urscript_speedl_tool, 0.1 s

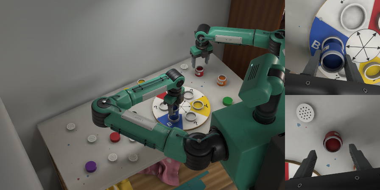R 253 1384 1523, 0 100 0, 93 0 38, 68. L 92 1386 1201, 1 100 0, 61 0 79, 47. Base. Camera 1465, -3 73 68, 100 4 0

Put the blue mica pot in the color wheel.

speedl(in_tool([0.000, 0.000, 0.000, 0.00, 0.00, 0.00]), a=5) # right
rq_move(97) # right
speedl(in_tool([0.011, 0.000, 0.074, 0.00, 0.00, 0.00]), a=5) # left
rq_move(170) # left
set_base([0.000, 0.000, 0.00])
